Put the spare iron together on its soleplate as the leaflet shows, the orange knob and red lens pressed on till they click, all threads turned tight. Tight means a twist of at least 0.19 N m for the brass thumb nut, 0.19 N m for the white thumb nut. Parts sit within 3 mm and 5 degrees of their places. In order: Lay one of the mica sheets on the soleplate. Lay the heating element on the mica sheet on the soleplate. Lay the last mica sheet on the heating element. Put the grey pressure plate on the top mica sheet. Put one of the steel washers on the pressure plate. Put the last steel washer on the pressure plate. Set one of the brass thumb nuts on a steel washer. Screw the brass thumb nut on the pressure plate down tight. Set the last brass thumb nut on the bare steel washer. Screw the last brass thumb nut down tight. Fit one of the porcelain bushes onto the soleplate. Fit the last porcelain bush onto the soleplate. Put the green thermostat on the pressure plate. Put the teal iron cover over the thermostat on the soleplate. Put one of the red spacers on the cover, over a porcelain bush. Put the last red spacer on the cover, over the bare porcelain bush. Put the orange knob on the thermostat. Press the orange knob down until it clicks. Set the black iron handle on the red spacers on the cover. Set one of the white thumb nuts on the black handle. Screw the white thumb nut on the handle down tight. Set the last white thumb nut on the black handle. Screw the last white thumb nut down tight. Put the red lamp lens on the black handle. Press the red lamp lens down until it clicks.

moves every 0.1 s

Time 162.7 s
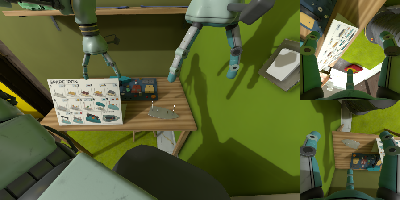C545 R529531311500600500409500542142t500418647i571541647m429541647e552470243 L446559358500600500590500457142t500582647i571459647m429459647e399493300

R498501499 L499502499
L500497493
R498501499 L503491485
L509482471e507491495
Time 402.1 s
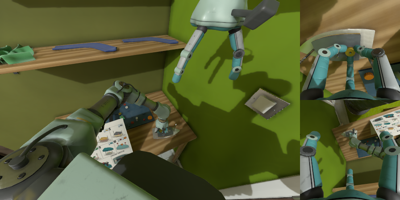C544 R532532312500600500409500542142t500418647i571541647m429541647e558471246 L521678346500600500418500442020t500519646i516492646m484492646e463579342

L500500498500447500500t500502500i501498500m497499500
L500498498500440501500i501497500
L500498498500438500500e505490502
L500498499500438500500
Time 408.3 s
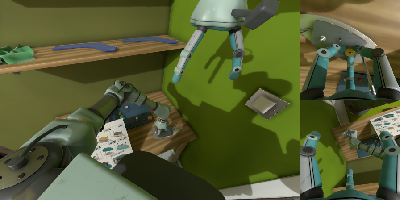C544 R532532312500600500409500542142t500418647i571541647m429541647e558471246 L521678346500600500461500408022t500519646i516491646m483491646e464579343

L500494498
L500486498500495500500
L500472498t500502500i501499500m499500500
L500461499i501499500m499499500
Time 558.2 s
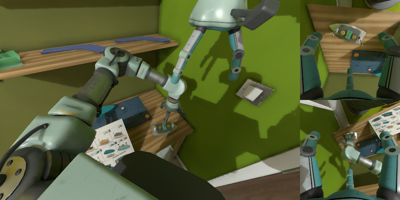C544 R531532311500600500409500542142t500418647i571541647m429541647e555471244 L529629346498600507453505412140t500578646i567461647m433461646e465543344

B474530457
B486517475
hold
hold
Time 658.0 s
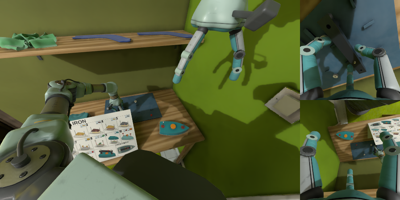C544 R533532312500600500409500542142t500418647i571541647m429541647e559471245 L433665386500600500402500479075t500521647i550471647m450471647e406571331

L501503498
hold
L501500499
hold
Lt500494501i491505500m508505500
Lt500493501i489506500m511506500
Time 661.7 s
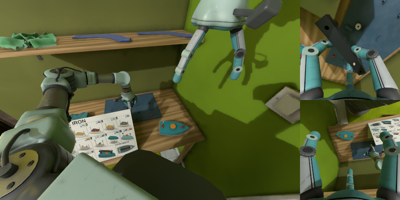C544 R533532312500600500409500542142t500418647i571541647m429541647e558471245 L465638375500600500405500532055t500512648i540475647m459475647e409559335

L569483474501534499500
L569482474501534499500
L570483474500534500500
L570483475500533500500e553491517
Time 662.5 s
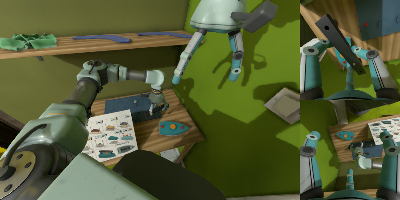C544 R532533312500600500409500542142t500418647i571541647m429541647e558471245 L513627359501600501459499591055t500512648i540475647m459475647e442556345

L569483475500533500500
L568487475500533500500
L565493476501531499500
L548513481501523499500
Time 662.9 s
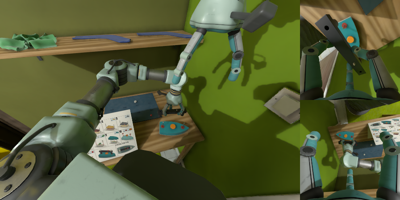C544 R532532312500600500409500542142t500418647i571541647m429541647e558471246 L536623351501600501497499600055t500512648i540475647m459475647e464555345

L528532489501514499500
L510541495
L502535498
L500521499
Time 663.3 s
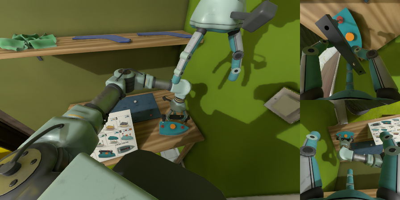C544 R532532312500600500409500542142t500418647i571541647m429541647e558471245 L541635349501600501505499600055t500512648i540475647m459475647e471564344

hold
hold
L500500498
hold
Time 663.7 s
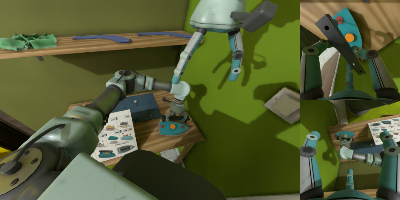C544 R532532312500600500409500542142t500418647i571541647m429541647e558471246 L541637349502600501505499600055t500512648i540475647m459475647e471566344

hold
L499500499500500501500
L500502500
L501506502500501502500
L501508502500501502500
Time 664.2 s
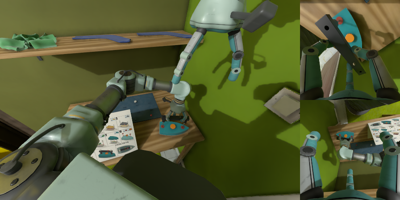C544 R532532312500600500409500542142t500418647i571541647m429541647e558471246 L541637349501600501505499600055t500512648i540475647m459475647e472566343

L501509502
L500507500500500501500
L500506500
L500504499
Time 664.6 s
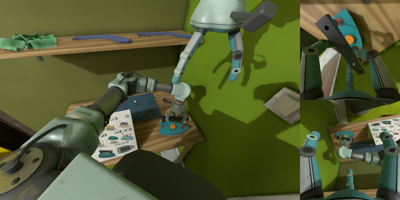C544 R532532312500600500409500542142t500418647i571541647m429541647e558471246 L541640350499600501506499600055t500512648i540475647m459475647e473568343

L500503499
hold
hold
hold
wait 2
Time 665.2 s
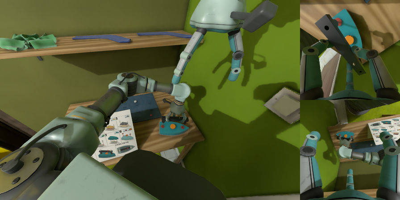C544 R532532312500600500409500542142t500418647i571541647m429541647e558471246 L541641350499600501506499600055t500512648i540475647m459475647e473569343

hold
L499500498
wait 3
L500504499
L500507499
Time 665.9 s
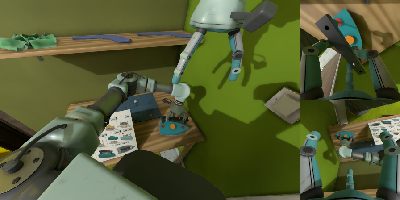C544 R532532312500600500409500542142t500418647i571541647m429541647e558471246 L541641350499600501506499600055t500512648i540475647m459475647e473569343

L500511499
L500510499
L499507499
hold
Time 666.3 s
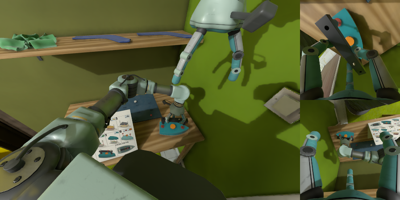C544 R532532312500600500409500542142t500418647i571541647m429541647e558471246 L541644350499600501506499600055t500512648i540475647m459475647e473571342

L499501499
hold
hold
L500506499
L500511499
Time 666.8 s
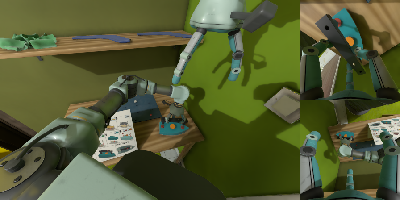C544 R532532312500600500409500542142t500418647i571541647m429541647e558471246 L541645350499600501506499600055t500512648i540475647m459475647e473571342

L500516498
L500517499
L500517499
L500517499
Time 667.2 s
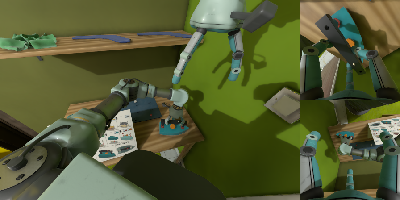C544 R532532312500600500409500542142t500418647i571541647m429541647e558471246 L541651350499600501506500600055t500512648i540475647m459475647e474575341

L499515498
L500512499
L500508499
hold
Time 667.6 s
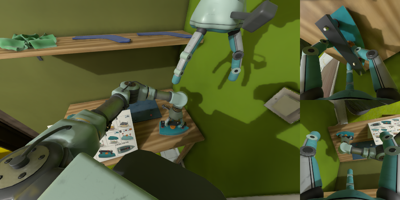C544 R532532312500600500409500542142t500418647i571541647m429541647e558471246 L541655350499600501506499600055t500512648i540475647m459475647e474578340

hold
hold
Lt500500498i509495500m491495500
Lt500506499i511494500m489494500
Li511494500m489494500
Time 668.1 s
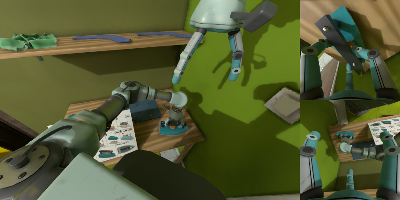C544 R532532312500600500409500542142t500418647i571541647m429541647e558471246 L541655350499600501506499600065t500514647i546472648m454472648e474579340

Lt500506499i510495499m490495499
Lt500508499i502499499m498499499
Lt500505500i499502499m502502499
Lt500502501i497503500
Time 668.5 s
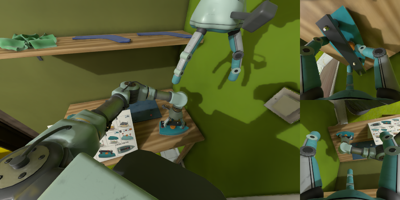C544 R532532312500600500409500542142t500418647i571541647m429541647e558471246 L541655350499600501506499600080t500522646i552469647m448469647e474579340

Lt500499500m502502500
hold
hold
L500492498
L500483498
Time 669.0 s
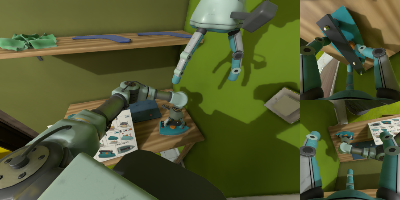C544 R532532312500600500409500542142t500418647i571541647m429541647e558471246 L541654350499600501506499600076t500521646i550471647m450471646e474578340

L499476499
L499477499
L499484499
hold
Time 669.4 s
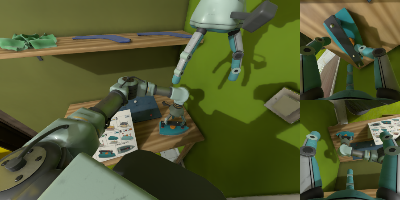C544 R532532312500600500409500542142t500418647i571541647m429541647e558471246 L541647350499600501506499600076t500521646i550471647m450471646e473573342

hold
hold
Lt500514501i488507500m512507500
Lt500528501i495503500m504503500
L500500499t500536500i505497500m495497500
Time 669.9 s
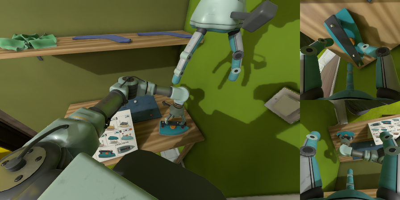C544 R532532312500600500409500542142t500418647i571541647m429541647e558471246 L541647350499600501506499600074t500535648i544475647m456475647e473573342

Lt500532500i517490500m483490500
Lt500530499i520488500m483490500
Lt500523499i515491500m484491500
Li509495500
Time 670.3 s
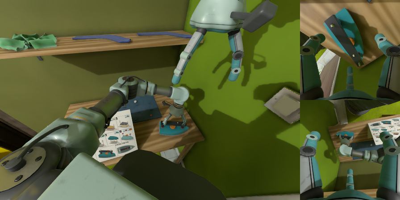C544 R532532312500600500409500542142t500418647i571541647m429541647e558471246 L541646350499600501506499600132t500576647i564463647m437464647e473573342

Li507496499m492496499
Lt500502500m496497500
hold
hold
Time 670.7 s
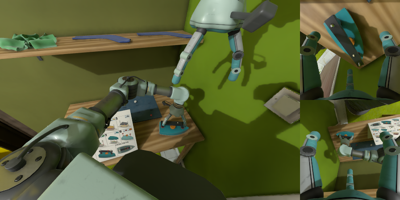C544 R532532312500600500409500542142t500418647i571541647m429541647e558471246 L541646350499600501506499600142t500582647i571459647m429459647e473573342

L500490499t500494500i496502500m504502500
L500478499t500488500i490506500m510506500
L498466500500499500500t500489500i490506500
L494463500500497500500t500491499i491506499m509505499
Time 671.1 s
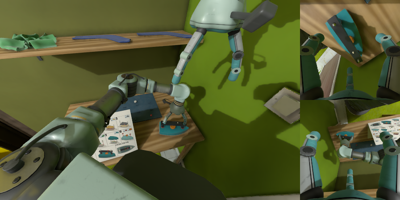C544 R532532312500600500409500542142t500418647i571541647m429541647e558471246 L541640350499600501506499600127t500571647i562464647m438464647e472569343

L481470504500492500500t500494500i491506500m509505500
L468482507500486500500t500495500i490506500m509506500
L456496511500481500500t500495500i489506500m510506500
L452505512500479500500t500493500i490506500m509506500
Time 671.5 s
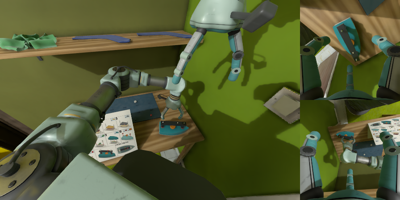C544 R532532312500600500409500542142t500418647i571541647m429541647e557471246 L532632353499600501492499600105t500564647i550471647m449470647e463562345

L450509513500478500500t500493500i490506500m510506500
L450510513500478500500t500492500i489506500m510506500
L450511513500477500500t500492500i489506500m510506500
L451511513500477500500t500491500i489506500m510506500e458498497
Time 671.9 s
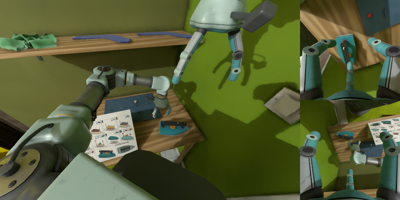C544 R532532312500600500409500542142t500418647i571541647m429541647e558471246 L514635357499600501466499594080t500554647i538479647m460477647e447562346

L451511513500478500500t500491500i489506500m511506500
L451510513500478500500t500489500i489506500m511506500
L450510513500478500500t500488500i491505500m511506500
L450510513500478500500t500488500i495503500m505503500
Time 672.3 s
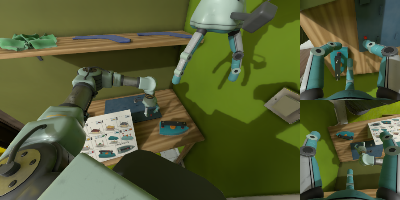C544 R532533312500600500409500542142t500418647i571541647m429541647e558471246 L497639363499600500442499581052t500541647i525485647m473484647e432563343

L451510513500478500500t500487500i497502500m505503500
L451510512500478500500t500493500m502501500
L451510513500478500500t500491497i487508495m515508495
L451510513500478500500t500496500i499500500m501501500
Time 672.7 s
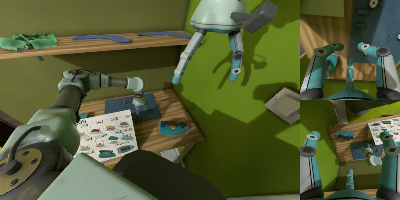C544 R532533312500600500409500542142t500418647i571541647m429541647e558471246 L480643367500600500422500563034t500529646i520489646m480488646e419563339

L451510513500478500500t500491497i491505496m509505496
L451511513500478500500t500499501i506497502m495497502
L451510513500478500500
L452512513501478500500m494497502
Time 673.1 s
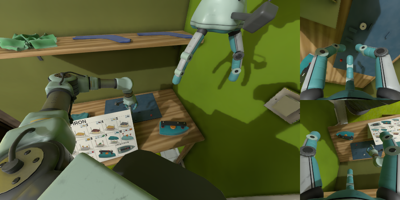C544 R533533312500600500409500542142t500418647i571541647m429541647e558471246 L463646372500600500408500540030t500524646i519489646m481489646e408564334

L459518510501481500500
L467526508500485500500i501499500
L480533504500491500500
L491536502
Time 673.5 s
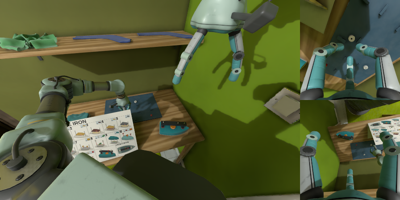C544 R533533312500600500409500542142t500418647i571541647m429541647e559471246 L450654376500600500402500521034t500525646i522488646m478488647e404568331

L498534500e510513504
L501529499
L500518499
L500509498
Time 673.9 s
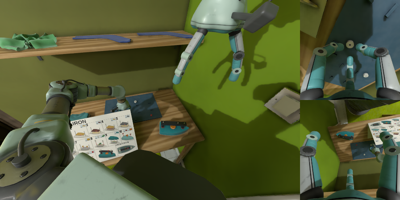C544 R533533312500600500409500542142t500418647i571541647m429541647e559471245 L449664376500600500402500520034t500525646i522487646m478488647e406572332

hold
hold
hold
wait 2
L501500499
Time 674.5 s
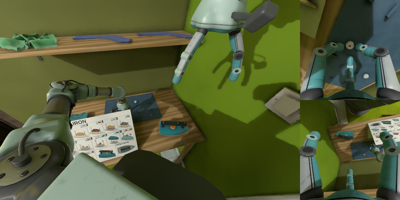C544 R533532312500600500409500542142t500418647i571541647m429541647e559471246 L449665376500600500402500520034t500525646i522487646m478488647e407572332

L502500499
hold
hold
hold
L500507499500499500500
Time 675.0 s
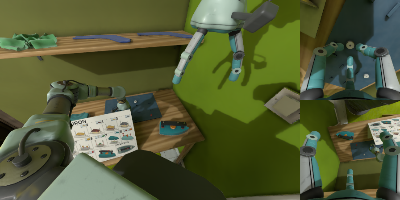C544 R533532312500600500409500542142t500418647i571541647m429541647e559471246 L450665376500600500402500520034t500525646i522487646m478488647e407572332

L500514499
L500520499
L500521499
L501518499
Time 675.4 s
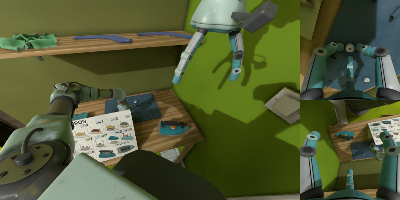C544 R533532312500600500409500542142t500418647i571541647m429541647e559471246 L450670376500600500402500520034t500525646i522487646m478488647e409575332

L500514498
hold
hold
hold
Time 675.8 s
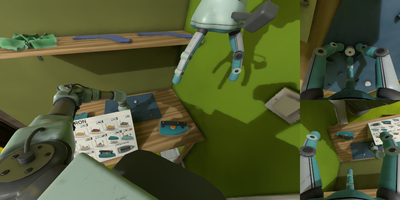C544 R533532312500600500409500542142t500418647i571541647m429541647e559471246 L450674376500600500402500520034t500525646i522487646m478488646e410577332

hold
Lt500501500
hold
Lt500496500i496502500m504502500
hold
Lt500496500i496502500m504502500
Lt500496500i496502500m504502500
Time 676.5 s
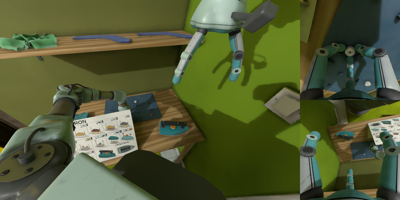C544 R533532312500600500409500542142t500418647i571541647m429541647e558471246 L449674376500600500402500520027t500521646i519489646m481489646e410577332

Lt500496500i496502500m504502500
Lt500496500i496502500m504502500
Lt500501500i499500500m501500500
Lt500497499i496503498m505503498
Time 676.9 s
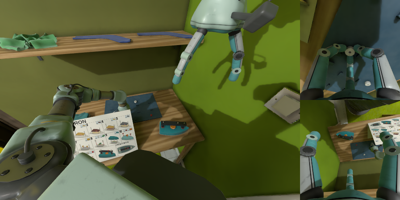C544 R533532312500600500409500542142t500418647i571541647m429541647e558471246 L449673376500600500402500520022t500519647i516490647m483490647e410577332

Lt500493497i492505496m509505496
Lt500491496i489506494m511506494
hold
L501499499
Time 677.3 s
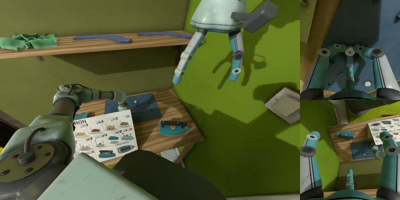C544 R533533312500600500409500542142t500418647i571541647m429541647e559471246 L449674376500600500402500520019t500518646i516491646m485491646e410577332

L501495499m509506495
L501490499
L500485499
L500481499
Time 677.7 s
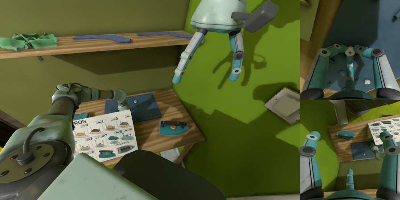C544 R533533312500600500409500542142t500418647i571541647m429541647e559471245 L449671376500600500402500520019t500518646i515491646m485491646e409576332

L500478499
L501478499
L501483499
L501490499
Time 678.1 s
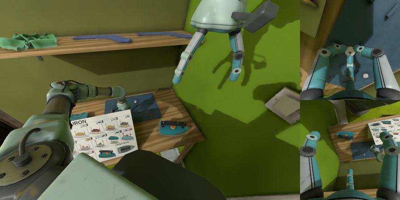C544 R533532312500600500409500542142t500418647i571541647m429541647e559471246 L450664376500600500402500520019t500518646i515491646m485491646e406572332

hold
hold
hold
L500489499
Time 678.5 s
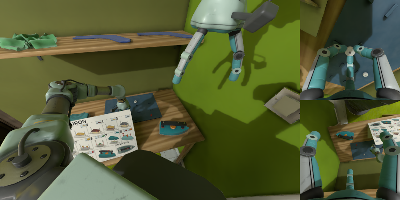C544 R533532312500600500409500542142t500418647i571541647m429541647e559471246 L450663376500600500402500520019t500518646i515491646m485491646e406572331

L500476499
L501460499
L504451499
L517449503e504475506
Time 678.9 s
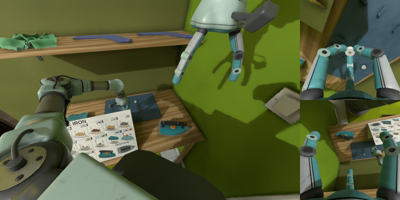C544 R533532312500600500409500542142t500418647i571541647m429541647e559471246 L450649377500600500402500520019t500518646i515491646m484491646e403566330

L533455507
L551471512
L564487515500499501500
L571498513500495501500
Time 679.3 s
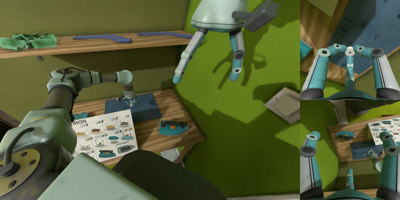C544 R533532312500600500409500542142t500418647i571541647m429541647e559471246 L468639381500600500402500519019t500518646i515491646m484491646e413561337

L573502508500490500500
L570503495500479500500
L566504482501468500500
L557505470501459500500e540492509
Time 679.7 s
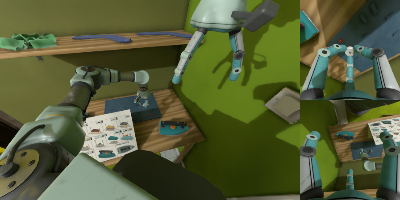C544 R532532312500600500409500542142t500418647i571541647m429541647e558471245 L491640379500600500400500492019t500518646i515491646m484491646e432561343

L549505464501455500500e535489507
L542506461500453499500e530489505
L539506461500453499500
L538507461500452499500
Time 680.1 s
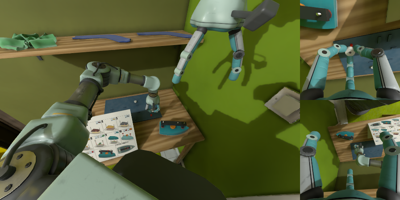C544 R532532312500600500409500542142t500418647i571541647m429541647e558471245 L506642367500600500419500441019t500518646i515491646m484491646e443558346

L539507461500453500500
L538507461500454500500
L536506463500457500500
L528504470500464500500
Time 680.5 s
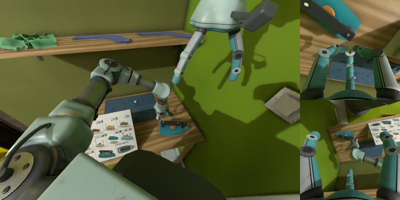C544 R532532312500600500409500542142t500418647i571541647m429541647e558471246 L519645354500600501461500408019t500518646i515491646m484491646e455555346

L521504478500474500500
L511502488500485499500
L505501494
hold
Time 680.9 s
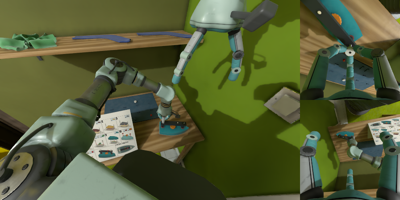C544 R532532312500600500409500542142t500418647i571541647m429541647e558471246 L523645350500600500478500402019t500518646i515491646m484491646e461554346

hold
hold
L501505497500499501500
L501508496
L501510496
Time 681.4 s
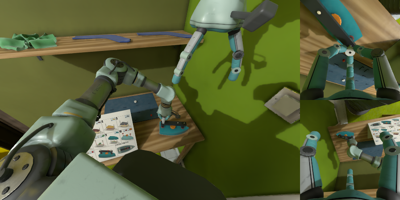C544 R532532312500600500409500542142t500418647i571541647m429541647e558471246 L523646350500600500479500402019t500518646i515491646m484491646e462555346

L501508498500499500500
L500507499
L500506499
hold
